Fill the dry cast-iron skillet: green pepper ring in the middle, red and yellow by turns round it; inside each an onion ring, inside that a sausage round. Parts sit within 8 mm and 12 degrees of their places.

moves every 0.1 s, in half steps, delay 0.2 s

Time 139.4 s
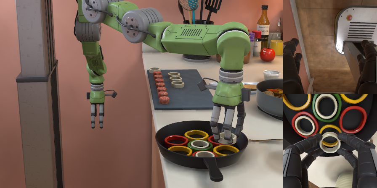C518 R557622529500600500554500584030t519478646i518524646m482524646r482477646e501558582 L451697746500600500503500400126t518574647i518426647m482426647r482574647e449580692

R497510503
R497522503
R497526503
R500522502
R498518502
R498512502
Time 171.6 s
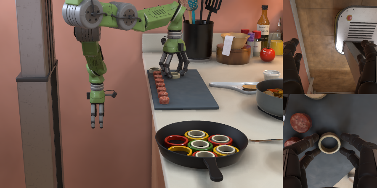C518 R535631711500600500584500554042t518471647i518530647m482529647r482471647e482563656 L451697747500600500503500400126t518574647i518426647m482426647r482574647e449581692

Rt500501500i500495500m500499500r500505500
Rt500502499i500498499m500498499r500502499
Rt500505498i500494498m500492498r500507498
Rt500507498i500492497m500490497r500509497
Ri500492498
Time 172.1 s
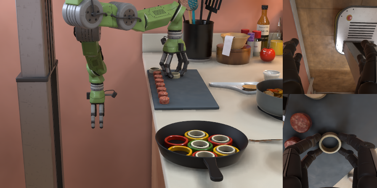C518 R535631711500600500584500554034t518475647i518525647m482526647r482475647e482563656 L451697747500600500503500400126t518574647i518426647m482426647r482574647e449581692

hold
hold
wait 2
R497498497
hold
R498500498
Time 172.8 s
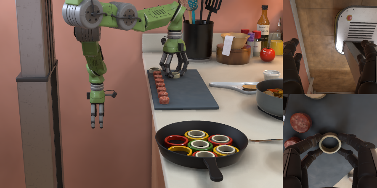C518 R535631711500600500584500554031t518477646i518524646m482524646r482476646e482563656 L451697747500600500503500400126t518574647i518426647m482426647r482574647e449581692

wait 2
R498476498
R499456494
R507442469500498500500
R516446438500496502500
R524462411500494502500
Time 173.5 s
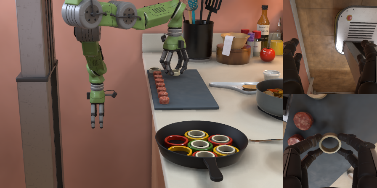C518 R535628711501600500584499554031t518477646i518524646m482524646r482476646e481561655 L451697747500600500503500400126t518574647i518426647m482426647r482574647e449581692

R528482394500492500500
R528496383500492500500
R527498383500492500500e486526452 Le500498500
R522500384498492500500e485530456 Le500496500
R518500383498492500500
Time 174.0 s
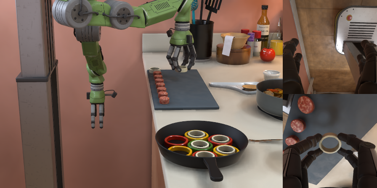C518 R541619688500600501581499559031t518477646i518524646m482524646r482476646e478560644 L451697747500600500503500400126t518574647i518426647m482426647r482574647e449581692

R514500382498492500500
R512500384498492502500
R508500383498492502500
R506500382498490500500
R502500382498490500500
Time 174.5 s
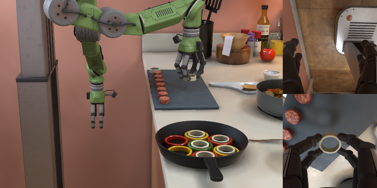C518 R546619658500600501576500565031t518477646i518524646m482524646r482476646e474565633 L451697747500600500503500400126t518574647i518426647m482426647r482574647e449580692

R498500383498492500500
R494500384498492500500
R492500383498492500500
R488498382498492500500
R485500384498492500500
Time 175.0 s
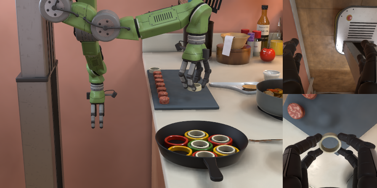C518 R547619628500600501571499571031t518477646i518524646m482524646r482476646e471566627 L451697747500600500503500400126t518574647i518426647m482426647r482574647e449580692

R481500383498492500500
R479500384498492500500
R475498386498492500500
R470500389498492502500
R468498388498490502500
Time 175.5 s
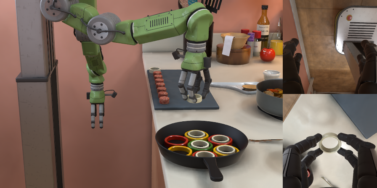C518 R543619597500600501565499576031t518477646i518524646m482524646r482476646e471568621 L451697746500600500503500400126t518574647i518426647m482426647r482574647e449580692

R466498388498490500500
R462498389496492499500
R459500390496492499500
R458500396498492500500
R460502405498492500500
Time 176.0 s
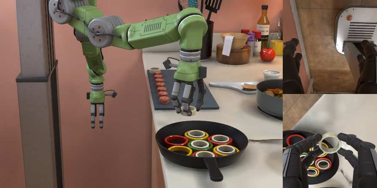C518 R534619568500600501559499581031t518477646i518524646m482524646r482476646e473569612 L451697746500600500503500400126t518574647i518426647m482426647r482574647e449580692

R467506427498494502500
R476510452498496502500
R487510477
R495508495
R500504502
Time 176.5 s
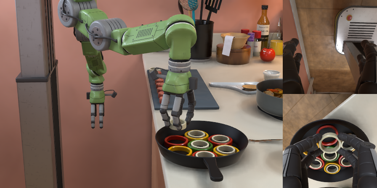C518 R525621546500600501554499584031t518477646i518524646m482524646r482476646e475569603 L451697746500600500503500400126t518574647i518426647m482426647r482574647e449580692

hold
R500500502
hold
hold
hold
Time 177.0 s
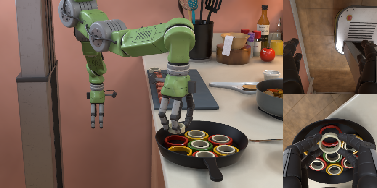C518 R525622545499600500554500584031t518477646i518524646m482524646r482476646e475570602 L451697746500600500503500400126t518574647i518426647m482426647r482574647e449580692

hold
hold
R499496506
hold
R499498504
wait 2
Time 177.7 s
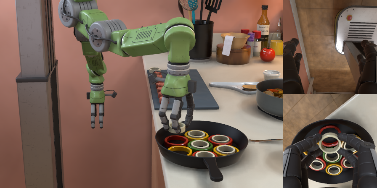C518 R525622546499600500554500584031t518477646i518524646m482524646r482476646e474570603 L451697746500600500503500400126t518574647i518426647m482426647r482574647e449580692

R498510502 Le500492508
R497522503
R497526503
R497526503
R500520502498500498500
R500514502
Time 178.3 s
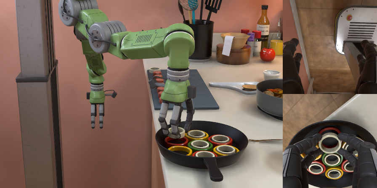C518 R525627546499600500554500584031t518477646i518524646m482524646r482476646e474571603 L451697746500600500503500400126t518574647i518426647m482426647r482574647e449579693

R497508503
Rt500504499i500494499m500494499r500506499
Rt500501500i500498500m500498500r500502500
Rt500499500i500501500m500501500r500499500
Rt500499500i500501500m500501500r500499500
Rt500498500i500502500m500502500r500498500
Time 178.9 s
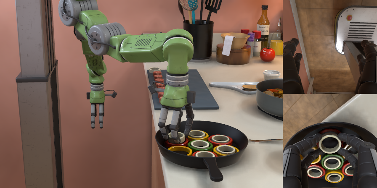C518 R525630546500600500554500584034t518475647i518525646m482526646r482475647e474573604 L451697746500600500503500400126t518574647i518426647m482426647r482574647e449579693

Rt500498500i500502500m500502500r500498500
Rt500495500i500505500m500504500r500495500
Rt500496500
Ri500502500r500497500
Ri500501500
Rt500499500
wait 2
R500478502
R502456509500498500500t500499500i500501500m500501500r500498500
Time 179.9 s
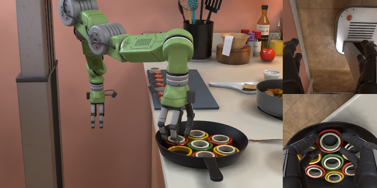C518 R525630546500600500554500584044t518470647i518530646m482530647r482470647e474573604 L451697746500600500503500400126t518574647i518426647m482426647r482574647e449579693

R514446536
R528452566500496500500r500499500
R538468593500492500500i500501500m500501500
R542484606502490500500
R540496612502490500500
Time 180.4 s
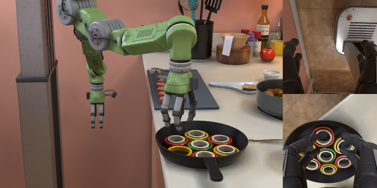C518 R528621552501600500553500585046t518469647i518531646m482531647r482469647e474569606 L451697746500600500503500400126t518574647i518426647m482426647r482574647e449579693

R538498613502490500500
R536500615502490500500
R531500616502490500500
R529500615502490500500
R525500616502490500500
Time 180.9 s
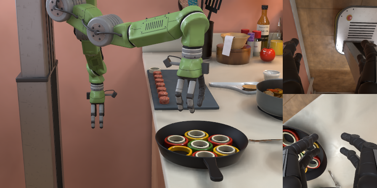C518 R539619580500600500545500589047t518469647i518531646m482531647r482469647e472568617 L451697746500600500503500400126t518574647i518426647m482426647r482574647e449579693

R521500617502490500500
R516500620502490498500
R511500622502490498500
R508500619502490500500
R504500620502490500500e503502521 Le500498500
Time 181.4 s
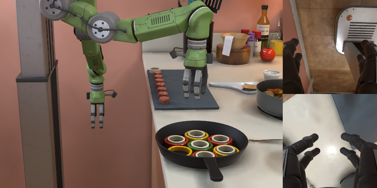C518 R545619607500600499538501593047t518469647i518531646m482531647r482469647e470567624 L451697746500600500503500400126t518574647i518426647m482426647r482574647e449579693

R499500621502490500500
R495500620502490500500
R491498619502490500500
R486500618502490498500
R482500617502490498500
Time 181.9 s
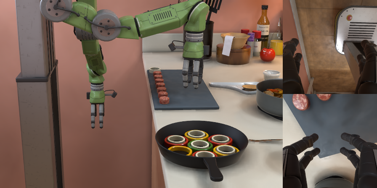C518 R546619641500600499528501596047t518469647i518531646m482531647r482469647e471566629 L451697747500600500503500400126t518574647i518426647m482426647r482574647e449579693

R477500618502490500500
R473498617502490500500
R470500616502490500500
R466500613502490500500
R462498612502490500500
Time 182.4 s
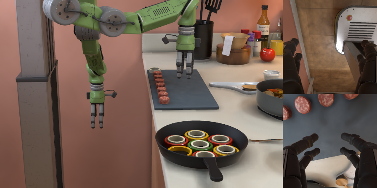C518 R541619671500600499520501598047t518469647i518531646m482531647r482469647e473564637 L451697747500600500503500400126t518574647i518426647m482426647r482574647e449579693

R458498612502490500500
R455498609502490500500
R451498606502490500500
R447498607502490500500
R446500605502490500500
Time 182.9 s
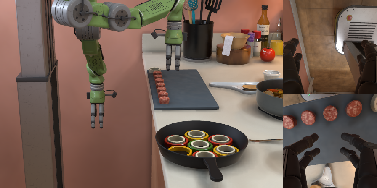C518 R533619697500600499512501599047t518469647i518531646m482531647r482469647e476562648 L451697747500600500503500400126t518574647i518426647m482426647r482574647e449579693

R445504598502490500500
R448510587502490500500
R459518563502492500500
R475524539502494498500
R488522516
